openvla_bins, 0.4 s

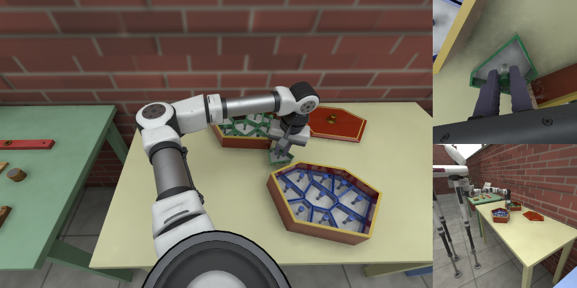R 219 27 666, 0 64 76, -96 -22 19, 14. Base. Head 0 50. Camera 586, 0 -65 -76

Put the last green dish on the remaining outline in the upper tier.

123 90 96 127 110 108 0 128 128 128 128 128
